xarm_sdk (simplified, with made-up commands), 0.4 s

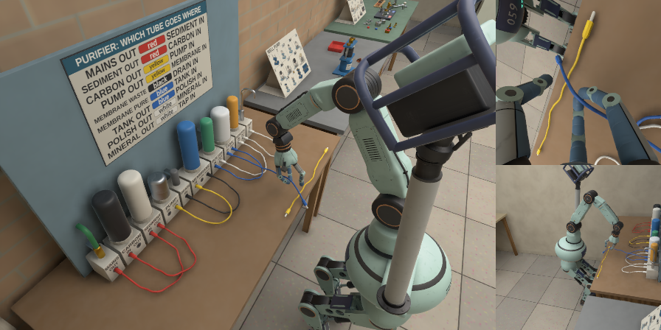R 345 -84 875, -30 4 -95, 95 -12 -30, 30, tips 0 -52 147, 7 4 146, -7 4 146. Base. Camera 48 754 1766, 37 -63 -68, -86 -51 0
arm.set_servo_cartesian([344.6, -83.6, 875.0, -162.3, -0.3, 82.9])
arm.set_gripper_position(177)
arm.move_thumb(0.0, -52.2, 146.9)
arm.move_index(7.0, 4.4, 146.2)
arm.move_middle(-6.8, 4.0, 146.0)
base.move(0.0, 0.0, 0.0)

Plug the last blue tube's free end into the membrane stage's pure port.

arm.set_servo_cartesian([287.0, -76.7, 859.9, -138.1, -0.5, 82.8])
arm.set_gripper_position(164)
arm.move_thumb(0.0, -52.3, 146.9)
arm.move_index(6.4, 3.8, 146.3)
arm.move_middle(-5.0, 3.4, 145.2)
base.move(0.1, 0.0, 0.0)
